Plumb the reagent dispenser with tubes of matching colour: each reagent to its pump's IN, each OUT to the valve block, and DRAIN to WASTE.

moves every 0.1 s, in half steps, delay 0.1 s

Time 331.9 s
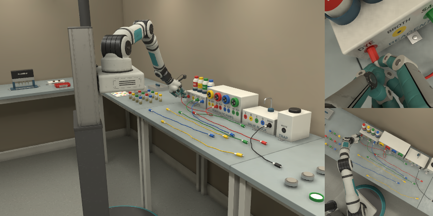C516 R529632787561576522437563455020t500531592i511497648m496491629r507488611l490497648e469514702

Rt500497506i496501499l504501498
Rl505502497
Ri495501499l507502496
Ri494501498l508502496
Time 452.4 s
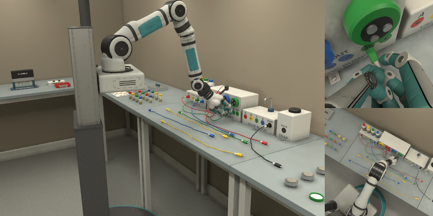C516 R585633684569572509444560444019t500530592i513496647m496492629r507488611l487496647e511492660

Ri497501500l504501500
Ri497501500l504501500
Rt500498507i497501500
Ri497501500l503501500
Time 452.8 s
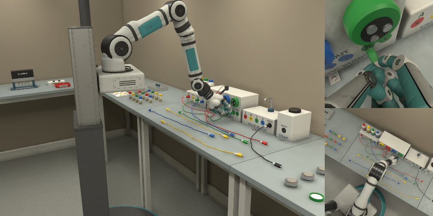C516 R585633684569572509444560444019t500530592i511496647m496492629r507487611l490497647e511492660

Rt500498508i497501500l503501500
hold
Ri495501498l504501498
Ri493501496l506501497
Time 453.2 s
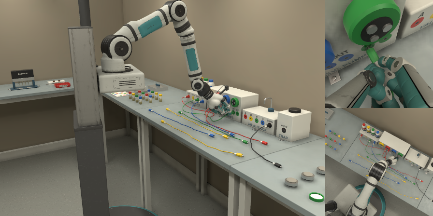C516 R585633684569572509444560444019t500530592i510497648m497492629r507488611l491497648e511492660

Rt500497506i492501496l507501496
R499498498501500497500t500498508i490501494m491491483r505495483l508501495
R500496500506500487500i489501493l509501494
R502494503512500477500i488501492m491491483r505495483l510501493
R506494506517500469500i487501491m491492483r505496483l512500493
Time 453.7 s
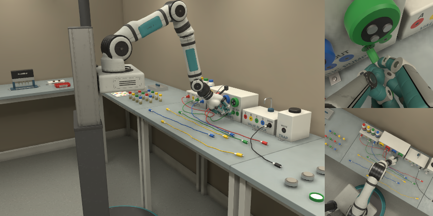C516 R585633684573568510447565445021t500531592i509499647m496491627r507487610l491499647e512494661

R510494508518500468500i486498491l514498492
R512494509518500471500i485495492l516494493
R514494508514500473500
R514494508510500482500
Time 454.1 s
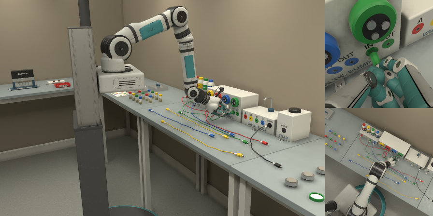C516 R585632685585550517462580454021t500531592i509502646m496490626r507487609l491503646e514502663

Ri497492502m491492483l503489502
Ri495488502l503483502
Ri492485501l503482502
Ri493483500l502481501
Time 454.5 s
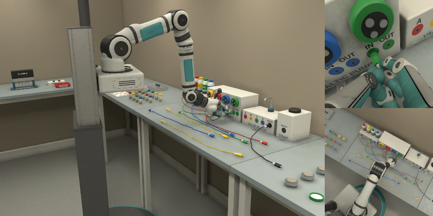C516 R585632685587546518465583456021t500531591i509501647m496490626r507488609l491502647e514504664

Ri493483499l502482500
Ri493483497l504482498
hold
hold
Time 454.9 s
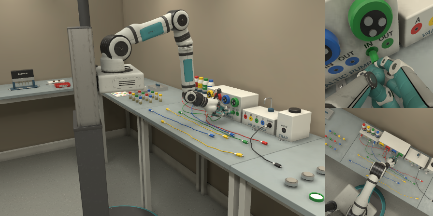C516 R585633684587546517465583456022t500531592i507497648m496490626r507487609l490498647e514504664

hold
R526490512506498487500
R529490513509498480500
R533490516509498480500
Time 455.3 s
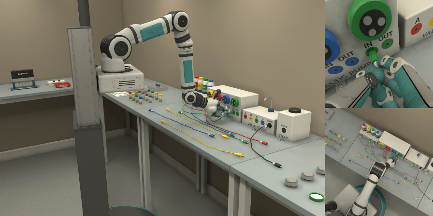C516 R585633685589541519469585458022t500531591i508497647m496490626r507488609l489498647e515507664

R536488518509500483500
Ri499500499l506499500
Rl510499499
Ri498499499l512498498
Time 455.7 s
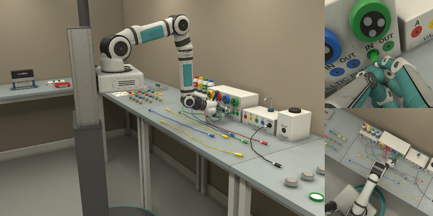C516 R586632686591535520475588460022t500531592i511504646m496490626r507487609l492505646e516510665

Ri495491499l514490497
Ri491484498l511485497
Ri489485498l507484498
R523490507
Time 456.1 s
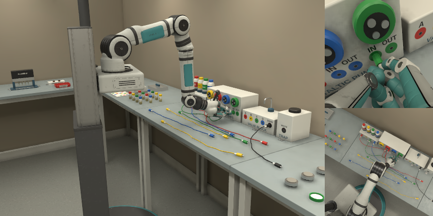C516 R586633686591536520474588460022t500531591i512503647m497490626r507488609l493505646e516510665

R516488504
R508490502500500500500
R502490496492500514500
R499488494485500525500
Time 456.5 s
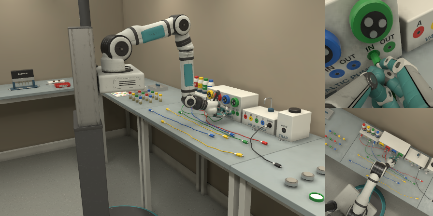C516 R586633685589541519470586458022t500531592i510499648m496490626r507487609l491500647e515507664

R498488497489498521500i496498498l501496499
Ri495502497l503495497
R502494499498500501500i494506495l504495496
Ri492506494l507494495
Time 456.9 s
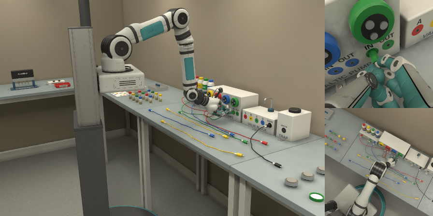C516 R586632685585550517463580454021t500531591i509496647m496490626r507488609l489498647e514501663

Ri491507494l510494495
Ri490507493l513494495
R504496500502500499500
R512498505504500495500
R517498506510502482500i497498500l504499500
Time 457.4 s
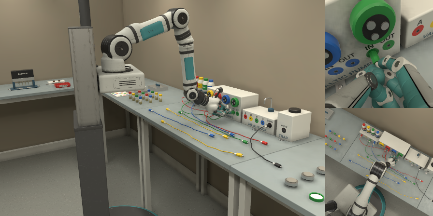C516 R586632685585549518463580454022t500532591i510500647m496490626r507487609l490499646e514502663

R520496507516502472500i495494500l506496500
R521494508513500476500i492489499l507491501
R524494509i489486498l508485501
R526494508503500493500i486486495l506483501
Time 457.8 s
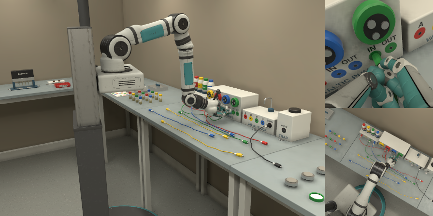C516 R586632686591536521474588460022t500531591i512501648m496490626r507488609l492504646e516509664

Ri484487493l504482501
R528492509
hold
R528492509t500496508i498500499m494497494r503498493l498494501
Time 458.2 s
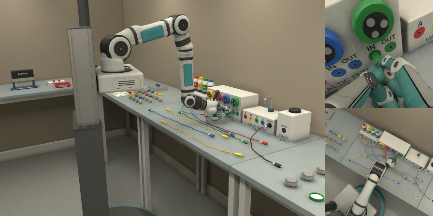C516 R586632686591536521474588460022t500532591i509498647m496490626r507487609l492502647e516509664

R522494506i499500499l499497500
R514496501502502499500t500497509
R505500497492502514500m494497493r503498493
R499502491486500527500m494497493r503498493
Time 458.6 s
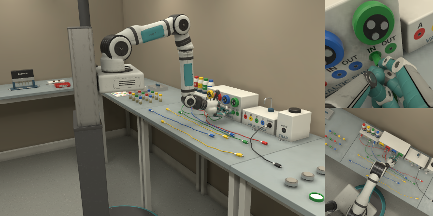C516 R586632686590539519471586459021t500531592i509498647m496491628r507488610l491503646e515507664

R499500494487500522500t500497507i499500500m495497494r503498493l501497501
R500500496
hold
Ri498501499l500499500
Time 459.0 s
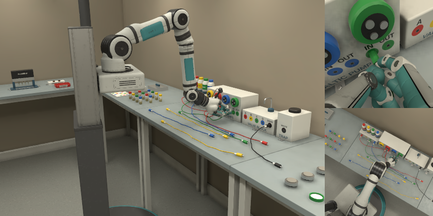C516 R586632685586549517463581454020t500531591i510497648m496491628r507488610l490501648e514502663

Ri504499500l496499500
Rt500497508
hold
Rt500497508i504499500l497498500
Rl497497500
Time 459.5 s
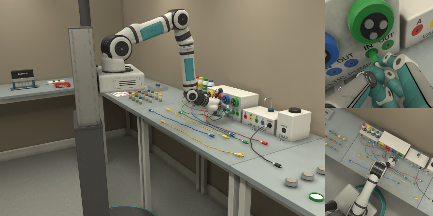C516 R586633685586549517463581454020t500531592i513496647m496491628r507487610l487500648e514503663

Rt500497507l497496501
Rt500497507l498497500
hold
Rr503498493l500499499
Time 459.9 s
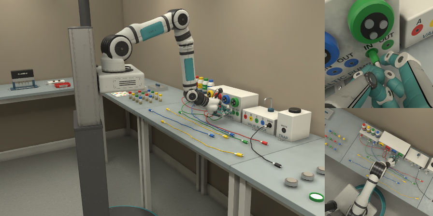C516 R586633685586549517463581454020t500530591i515495647m496491628r507487610l485496647e514502663

Ri500500499
Rt500497508
Rt500498509
hold
R495496496m491491483r505496483
R485484490497500502500t500497507
R471470482490498506500
R459462478474494515500m491492483
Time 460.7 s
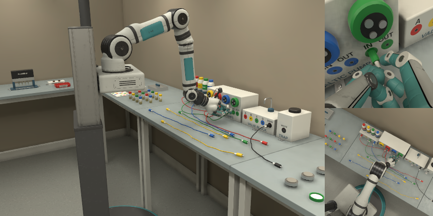C516 R584631684585550516462579452021t500531591i515495646m496490627r507487609l485495647e512498663

R451460480460488524500
R446466495456480528500
R440478512457472533500
R438490530463466536500
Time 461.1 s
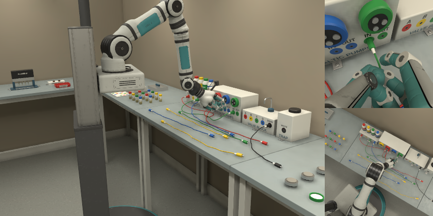C516 R573624681574567509457556429022t500531591i515495646m496490626r507487609l485495647e503482661

R437496540469460537500
R436500545476456538500m491493483
R437500547483452538500
R437502547492450537500
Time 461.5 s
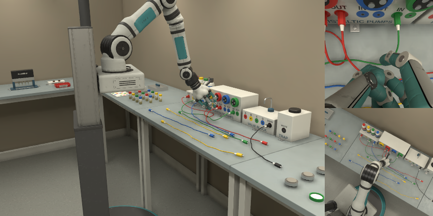C516 R557625692547588512474526407021t500531590i515495646m496490626r507487609l484495647e497475661

R438502544498452536500
R451502531500462528500
R468500524504472519500
R475500520505478516500
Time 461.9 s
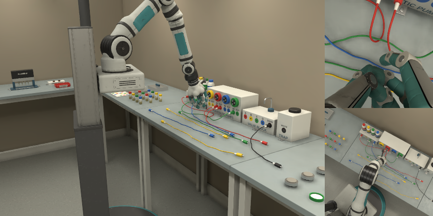C516 R547626699525595520495522403022t500531591i515495646m496490626r507487609l484495647e496474660

R475500517506478515500
R474502518506476515500
R460504526512468521500
R447506536518458526500
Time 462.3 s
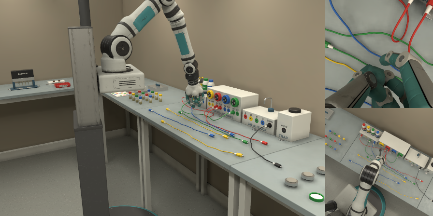C516 R539626705507595529512528405022t500531590i515495646m497490625r507487609l484495647e498475660

R445512540528454528500
R451520539533456524500
R464528533536464521500
R476534526535474516500
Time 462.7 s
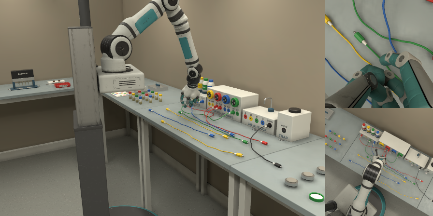C516 R529629713482588545531548418022t500531591i515495646m497490625r507487609l484495647e505484661

R484532516528482511500
R492524510520488507500
R495512503
Rm490492483
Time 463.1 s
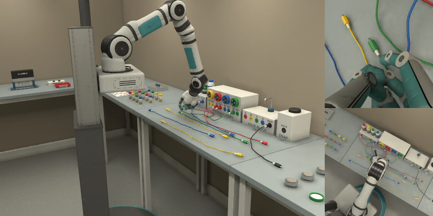C516 R526635718469577556537564433022t500531591i515495646m497490625r508487608l484495647e511494661

hold
R499498498
R498498501t500497506m494498495r503498494
R492504507
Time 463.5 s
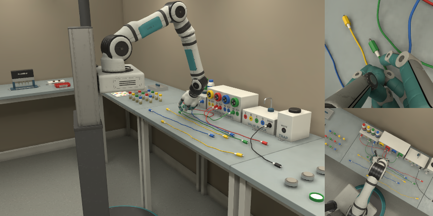C516 R526636718469577557537564433022t500531590i515495646m497490626r507487609l484495647e511494661

R489512513t500497507
R486518520t500497508m495498495r503498494
R487522522500498500500t500497509
R490520515
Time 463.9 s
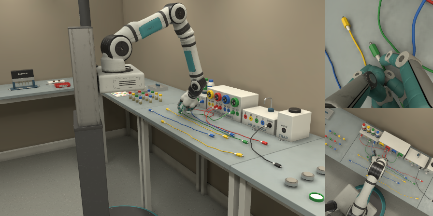C516 R524639721469577556537564433020t500530591i515495646m497491627r507487610l484495647e511497665

R494518506t500498509r503499494
hold
hold
R499498498t500497506m495497495r503498494
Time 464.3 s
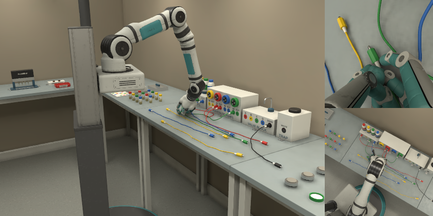C516 R523642723469577556537564433020t500531592i515495646m497491628r507488610l484495647e511499666

Rt500497505m495497495
Ri497501500l503501500
hold
Rt500497508
Ri497501500l503501500
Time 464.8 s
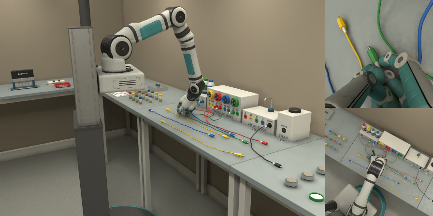C516 R523642723469577556537564433020t500530591i513496646m496491628r507487610l487496647e511500666

Ri497501500l503501500
Rt500498509
Ri497501500l503501500
Rt500497506i497501499r503498494l503501499
Rt500497505i497501500m495497495
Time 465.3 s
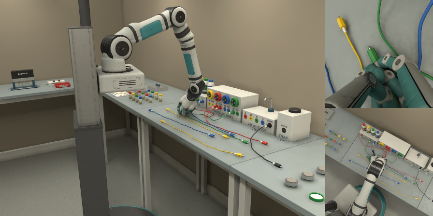C516 R523642723469577556537564433020t500531592i510497647m496491629r507487611l490497647e511500666

Rr503498494l504500499
Rt500497507
Ri497501499
Ri496501499l505500499
